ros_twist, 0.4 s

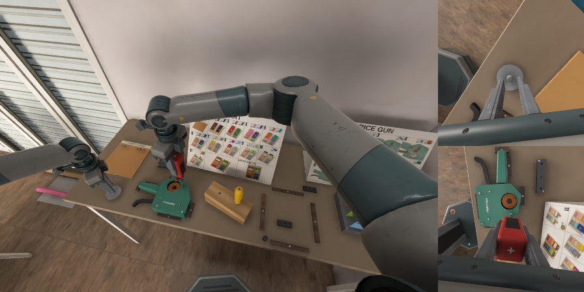R 528 128 196, 0 0 -100, 90 -44 0, 42. L 541 448 47, 0 0 -100, 88 48 0, 28. Base. Camera 132 -2 763, 65 -4 -76, -6 -100 0

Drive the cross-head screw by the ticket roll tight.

right_twist: {linear: {x: -0.002, y: 0.000, z: -0.002}, angular: {x: 0.00, y: 0.00, z: -0.02}}
right_gripper: {position: 0.032}
left_twist: {linear: {x: 0.000, y: 0.000, z: 0.000}, angular: {x: 0.00, y: 0.00, z: 0.00}}
left_gripper: {position: 0.028}
cmd_vel: {linear: {x: 0.000, y: 0.000}, angular: {z: 0.000}}
